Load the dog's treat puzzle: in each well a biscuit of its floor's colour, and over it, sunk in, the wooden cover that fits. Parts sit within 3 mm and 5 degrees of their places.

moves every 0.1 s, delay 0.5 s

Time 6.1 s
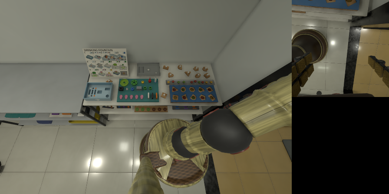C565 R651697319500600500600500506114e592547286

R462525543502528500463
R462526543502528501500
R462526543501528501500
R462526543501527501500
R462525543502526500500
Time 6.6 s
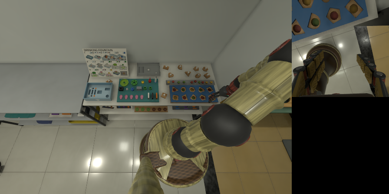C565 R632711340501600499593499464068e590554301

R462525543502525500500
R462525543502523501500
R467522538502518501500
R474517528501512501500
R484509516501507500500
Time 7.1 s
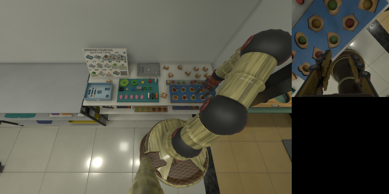C565 R614725361501600499566499425040e584564318

R493502507
hold
hold
hold
hold
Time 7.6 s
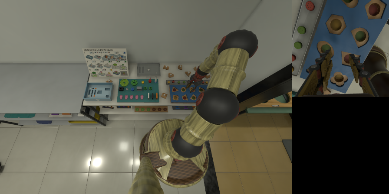C565 R600736377501600498543498410040e578574331

hold
R499497499
hold
hold
hold
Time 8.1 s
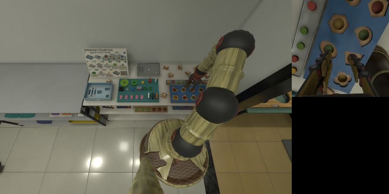C565 R599736378500600500542499409040e578574332

hold
B500499500
B500494500
B500485500
B500474500
B500463500
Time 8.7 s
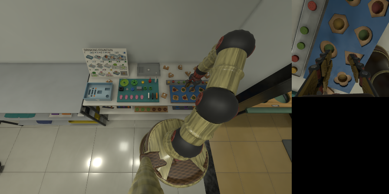C565 R599735378500600500542499409040e578574331

B499454500
B499448500
B499443500
B500440500
B500439500
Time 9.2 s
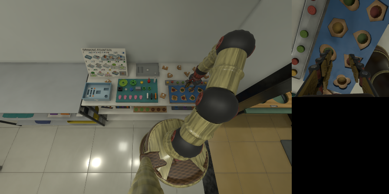C565 R601735379501600500542499409040e580574332

R499498499 B500441500
B499445499
B499452499
B499459500
B500469500
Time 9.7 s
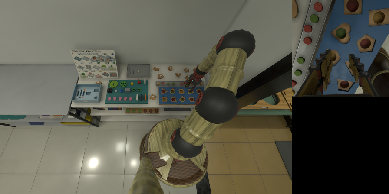C565 R600735378500600500542499409040e581574332

B500479500
B500490500
hold
hold
hold
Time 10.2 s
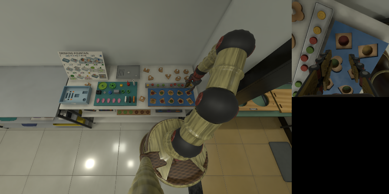C565 R598735378500600500542500409040e577574331

hold
hold
hold
hold
hold
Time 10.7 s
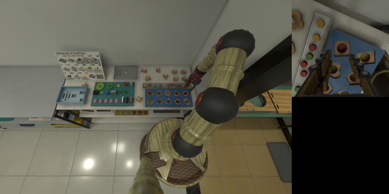C565 R599735378501600500543499409040e578574331

R492502507500502500500
R485507516500504500500
R475514528500511500500
R468519535501519500500
R465522539501524500500
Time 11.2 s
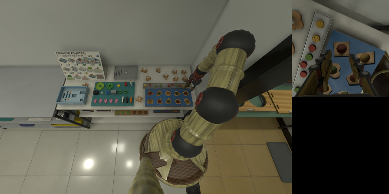C565 R599735378500600500542499409040e578574331

R466521537501524501500
R474518529501519501500
R483514518501512500500
R491508507501506500500
hold
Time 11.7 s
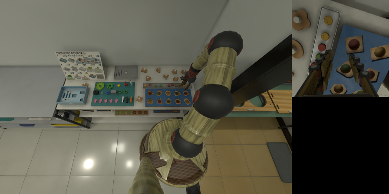C565 R589742390501600499524499403040e571584341

hold
R500498499
hold
R500506500
R501518500501500500500
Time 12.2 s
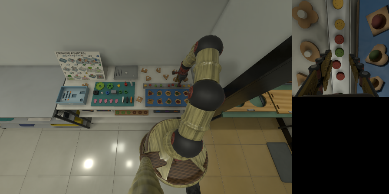C565 R580750401500600499500499400040e566591347

R501525499
R500521499
R499512499
hold
R499499498
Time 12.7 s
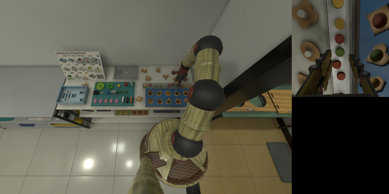C565 R580752402500600499500499400040e567594348

hold
R500498499500500500485
hold
hold
hold
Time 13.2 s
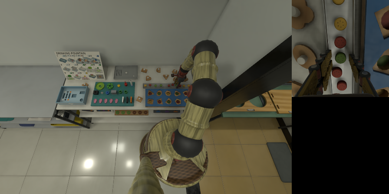C565 R580760401500600500500500400040e567599350

hold
hold
R499498499500500500497
hold
hold
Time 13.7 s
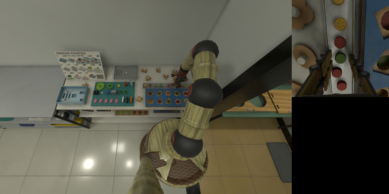C565 R580760401500600500500500400033e567599350

R499483497500499500496
R499467494500498500509
R499454487501495500500
R497456475500491500490
R496468462499489500500
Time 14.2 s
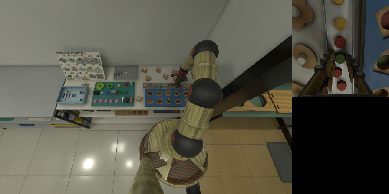C565 R580760402500600500500500400025e567599350

R495486452499488500509
R496511452499489500500
R497526461499490500500
R498529476499493500500
R498522490
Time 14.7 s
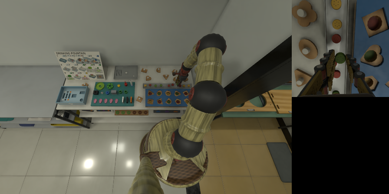C565 R580744395500600501510501400026e566582341

R499510497500499500500
R499502498
hold
R499498498
hold
